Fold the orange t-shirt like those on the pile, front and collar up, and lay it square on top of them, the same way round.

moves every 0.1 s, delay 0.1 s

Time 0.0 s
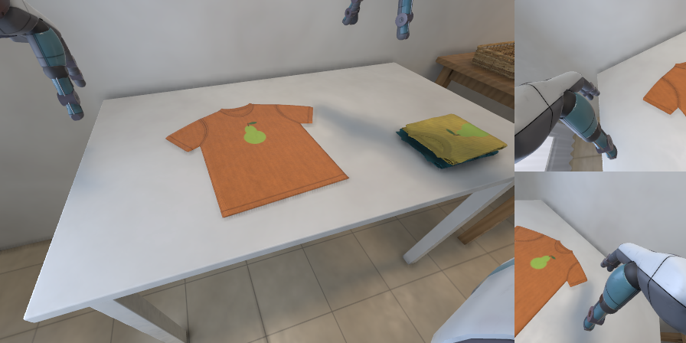C545 R566531397500600500449500586119t521486652i530630654m506630655e656529309 L411552353500600500551500414119t522514652i530370654m506370654e360539244 E470546

hold
R499500500 L501500500
R497502501500499500500 L502501499500501500500
R493504501500497500500t500502501i500498501m500499500 L505503498500503500500t500498501i500502501m500501500
R490506502500496500500t500506502i500496501m500498500 L508504497500505500500t500494501i500504501m500502500
R485509502500494500500t500501500i500499500m500499500 L513506497500508500500t500499500i500501500m500501500
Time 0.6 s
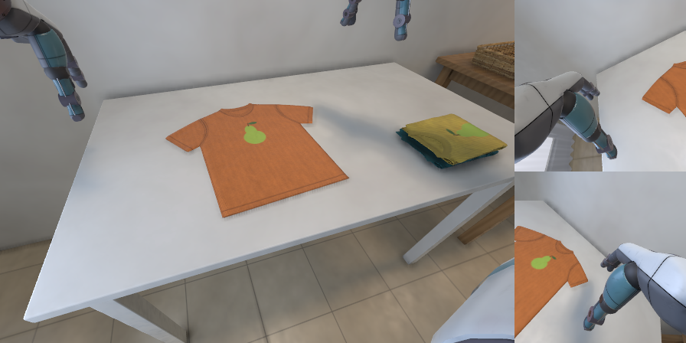C545 R565532397500600500448500585119t521487652i530629654m506630655e656528309 L412553352500600499549500413119t522513652i530371654m506370654e360539243 E470546

R481512503500492500500t500501500i500499500 L517507496500510500500t500499500i500501500m500503500
R476514504500490500500m500497500 L520510495500512500500m500503500
R472516505500489501500i500498501m500499500 L524510494500514500500t500498501i500502501m500501500
R468519506500487501500t500503501i500497500m500497500 L527512492500516499500t500497500i500503500m500503500
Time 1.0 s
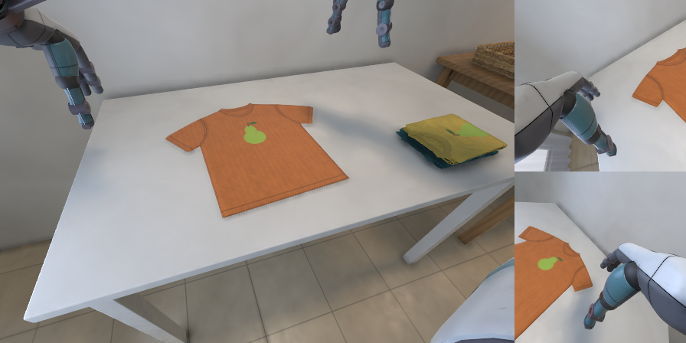C545 R557536399501600500439500579117t521489653i530626654m506628654e655521309 L419556351499600500537500407116t522510653i530374654m506373654e360542243 E470546

R465522507500486501500t500502501i500498500m500499500 L530513492500517499500t500495501i500503501m500501500
R462523507500485501500t500510502i500494501m500496500 L531515491500518499500t500487502i500507501m500504500e500509498
R462523507500485501500t500499500i500499500m500498500 L532515491500519500500t499498500i500501500
R462523507500485501500t500501499i500497499m500496500 L532514491500519500500t499499499i500502499m500505500
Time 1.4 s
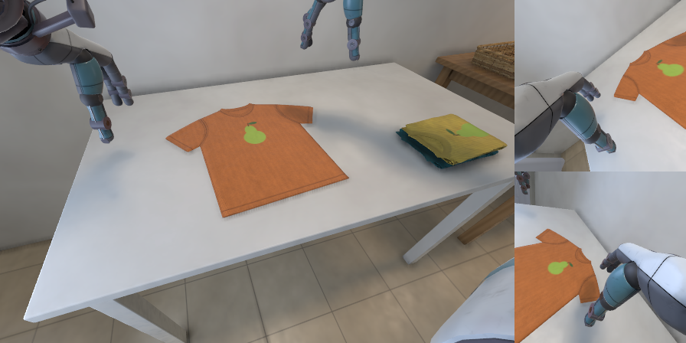C545 R545544401501600500426501568112t521492654i530623655m506626654e649507313 L430560348499600500517500401110t522506654i530377655m506375654e360546243 E470546

R462523507500485501500i500498499m500495500 L533514492500519499500i500501499m500505500
R462522507500485501500t500501499i500496500m500495500 L532514492500518499500t500498499i500503499m500505500
R462522507500485501500t500504500i500497500m500495500 L532515491499518499500t500498500i500501500m500501500
R462523507500484501500t500505500i500496500m500495500 L532515491499519499500t500488501i500507501m500504500
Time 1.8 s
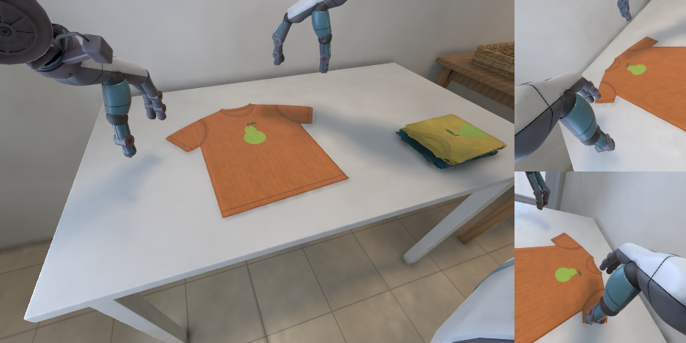C545 R527554404501600500412501548103t521495653i530618655m506620654e637498322 L445567344499600500486500401100t521502653i530382655m506382654e361551244 E470546

R462523507500484501500t500505500i500497500m500495500 L532515492500519499500t500498500i500502500m500502500
R462523507500485501500t500504500i500496500m500495500 L532515492500519499500t500498500i500503500m500505500
R462522507500485501500i500499500m500499500 L532514491500518499500t500500499i500502499m500505500e507509509
R462523507500485501500t500510501i500493501m500497500 L532514491500518500500t500497500i500504500m500505500
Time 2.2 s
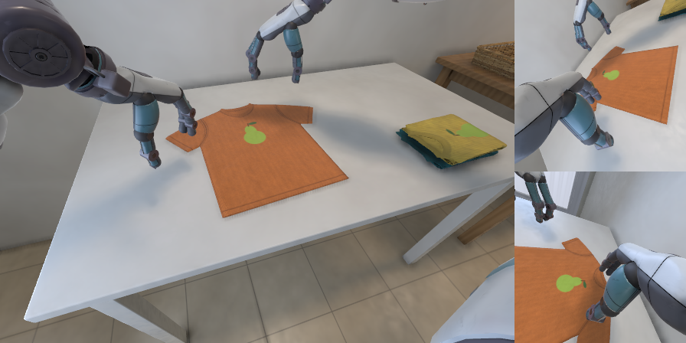C545 R511564407501600499404501527092t522501653i530614655m506614654e623496333 L458573341499600500460500408091t521496653i530385655m506385654e364556248 E470546

R462523507500485501500t500501500i500498500m500498500 L532514491500519500500t500497500i500504500m500504500
R462522507501485501500t500502500i500496500m500495500 L532514492500519499500t500496500i500505500m500505500
R462522507501485501500t500501499i500497499m500495500 L532514492500519499500t500493500i500504500m500502500
R462522507500485500500i500496500m500495500 L532514491500518499500t501483500i500510500m500505500
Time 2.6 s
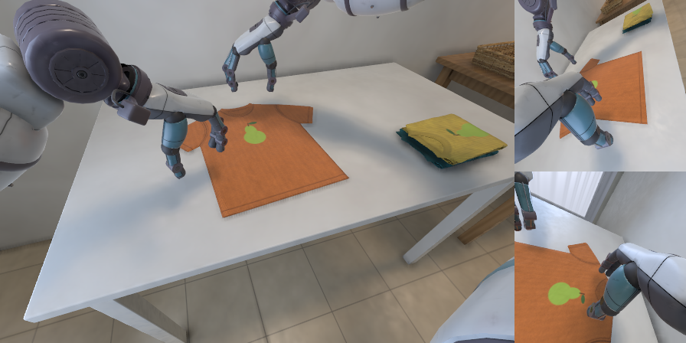C545 R497571409500600499400500507084t522506654i530609655m506611654e607499343 L470578337499600500439499421083t521493653i530390655m506390654e368560253 E470546

R462522507500485500500t500503500i500496500m500496500 L532514491499518499500t500499500i500502500m500503500
R464521507500486501500t500505500i500496500m500495500e460521520 L530514492499518500500t500501500i500503500m500505500
R467520506500487501500t500505500e463525518 L528513493500517500500t500503500m499500500
R471518506500489500500t500504500i500497500m500497500e468526514 L526511493500514499500t500499500i500503500m500503500
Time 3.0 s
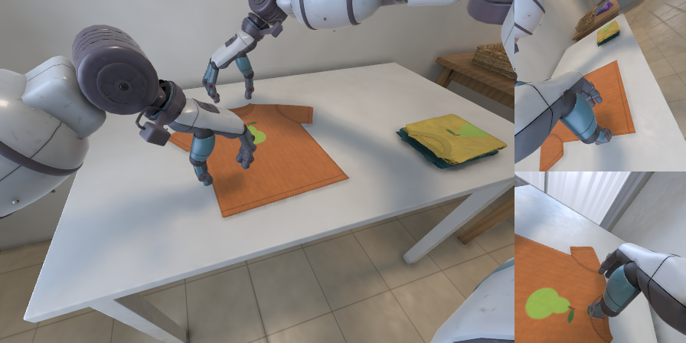C545 R479582413500600500401500483074t522509653i530604655m506604654e589506353 L485585333499600500418499442069t521486653i530397655m506396654e374565259 E470546

R475515504501490500500t500505500i500496500e473526512 L522510494500512499500t500498500i500502500m500501500
R479511504501492500500t500512500i500492500m500496500e476520509 L517507496500510500500t500491500i500505500m500504500
R484509503500493501500t500501500i500499500m500499500 L514505496500508500500t500499500i500501500m500502500
R489508502500495500500t500502500i500499500m500498500 L510505497500506500500t500495500i500504500m500503500
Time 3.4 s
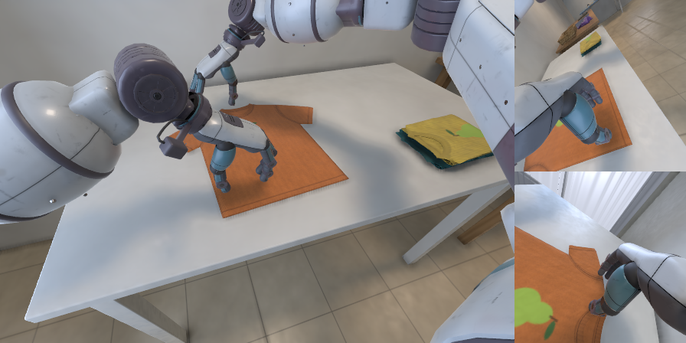C545 R468588415500600500405500468062t522517653i530598655m506601655e577516358 L495589331500600500409500458064t522483653i530400655m506398654e380568264 E470546

R493503502t500496500i500503500m500501500 L506502499t500503500i500499500m500501500
R496501500500499500500t500498500 L503501498500502500500
hold
L501500500
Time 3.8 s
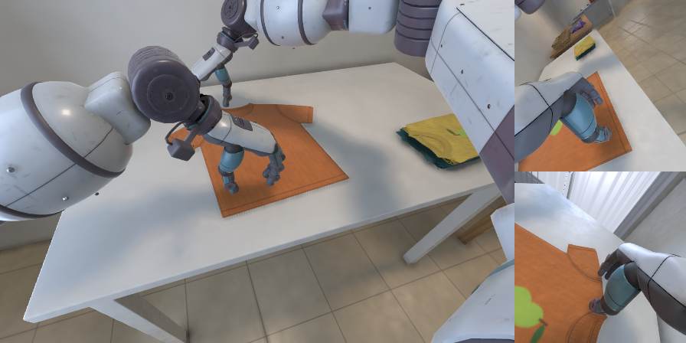C545 R465590415500600500407500464063t522517653i530599655m506600655e572518359 L498590330499600500407500464061t522482653i530401655m506400654e382569266 E470546

hold
L500501500
R500503500 L499503500
R501506500 L499506499
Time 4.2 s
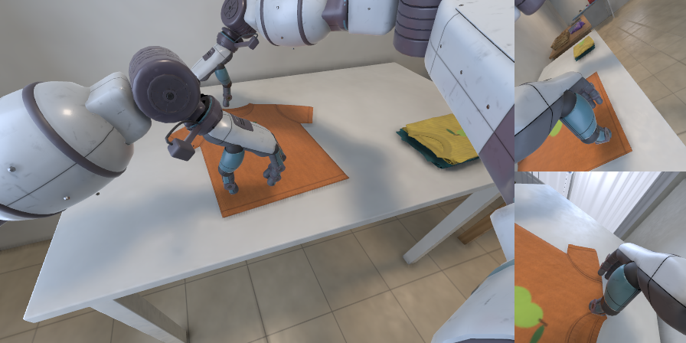C545 R465590415500600500407500464063t521516653i530600655m506600655e572518359 L498590330500600500407500464063t521483653i530400655m506400654e382569266 E470546

R502511501 L499511499
R502514501501500500500 L499514499499500499500e497506494
R502514501 L498514499
R502511501 L498511499
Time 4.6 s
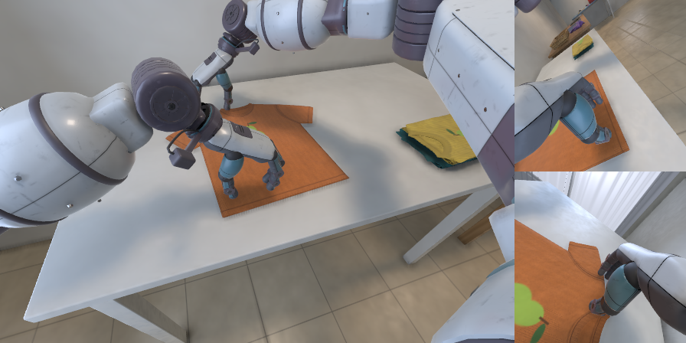C545 R465594416500600500407500464063t521516653i530600655m506600655e572520359 L498594330500600500407500464063t521483653i530400655m506400654e381571265 E470546

R502508500 L499508499
hold
R500500500 L500501500500499500500
hold
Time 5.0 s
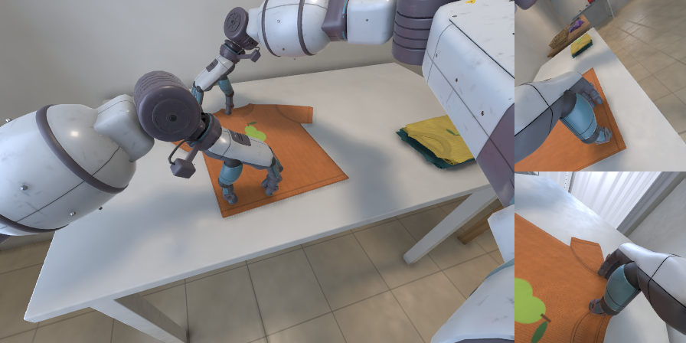C545 R466598416500600500407500464063t521516653i530600655m506600655e572521359 L497598329500600499407500464063t521483653i530400655m506400654e381573263 E470546

hold
hold
R500501500
R500503500 L500502500
R500504500 L500503500
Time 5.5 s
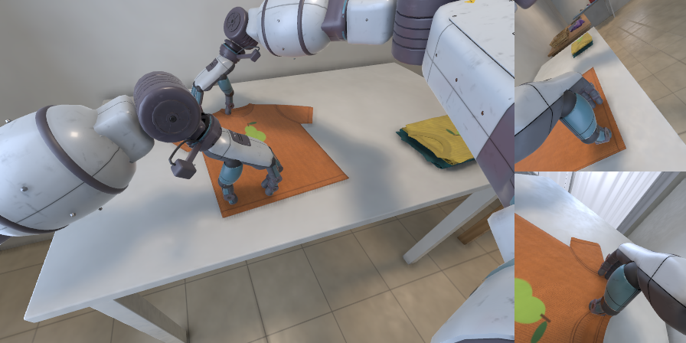C545 R466598416500600500407500464063t521516653i530600655m506600655e572521359 L497598329500600499407500463063t521483653i530400655m506400654e381573263 E470546

R500503500 L500504500
R500503500 L500503500
R500503500 L500503500
R500504500 L500503500
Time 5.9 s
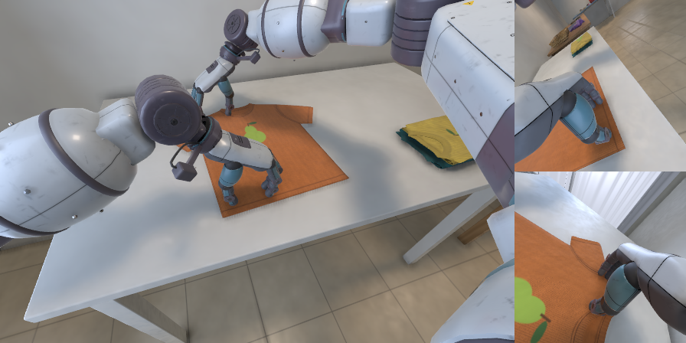C545 R466599416500600500407500464063t521516653i530600655m506600655e572522359 L497599329500600499407500463063t521483653i530400655m506400654e381574263 E470546

R500504500 L500503500
L500502500
hold
hold
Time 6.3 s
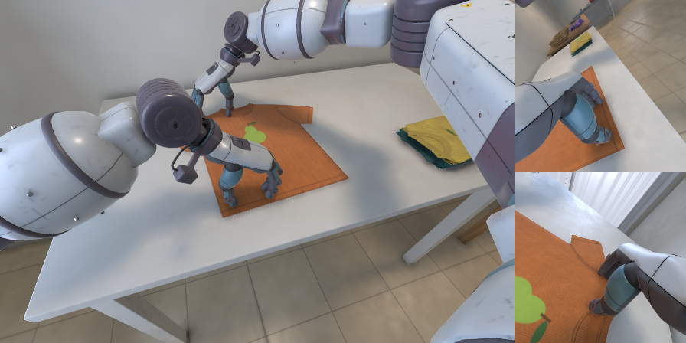C545 R466600416500600501407500464063t521516653i530600655m506600654e572523359 L497600329500600499407500463063t521483653i530400655m506400654e381575263 E470546

R500502500 L500501501
R500503500m499500500 L500502501
L500503500
Ri501501500 L500503500
R500504500 L499503500
